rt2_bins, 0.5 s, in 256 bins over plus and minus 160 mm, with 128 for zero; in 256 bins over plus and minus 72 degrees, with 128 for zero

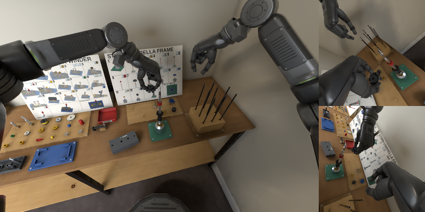R 549 -143 317, 0 0 -100, 50 86 0, 7, tips 15 31 125, 15 63 126, 6 43 74, -10 40 66, -22 39 60. L 531 45 247, 1 0 -100, -14 99 0, 20, tips 15 -22 124, 15 -69 125, 6 -45 62, -10 -42 56, -22 -42 51. Base. Head 1 44. Camera 111 1 594, 67 1 -74, 2 -100 0

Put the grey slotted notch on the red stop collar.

0 128 128 128 128 128 128 237 128 128 128 128 128 128 128 128 128 128 128 128 128 128 128 94 106 185 127 128 137 241 128 128 128 128 128 128 128 128 128 128 128 128 128 128 128 128 128 128 128 128
